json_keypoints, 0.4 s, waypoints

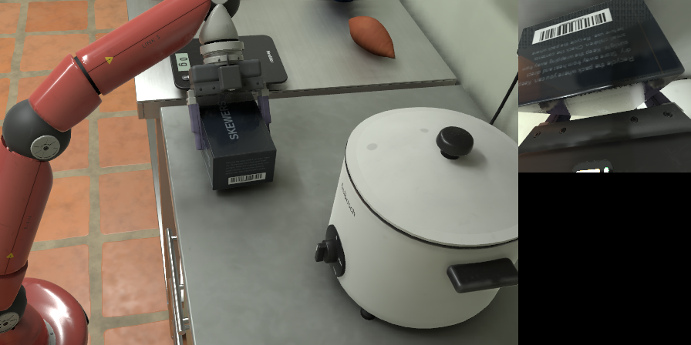R 392 -293 949, -43 -48 -77, 75 -66 0, 99. Camera -216 -690 1584, 62 35 -70, 55 -84 7
{"arm": {"points": [442.9, -235.5, 1041.3, 347.3, -253.6, 949.2, 436.5, -333.0, 949.6]}}

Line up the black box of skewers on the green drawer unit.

{"arm": {"points": [443.7, -234.9, 1028.9, 347.7, -248.4, 936.8, 431.5, -331.5, 937.1]}}
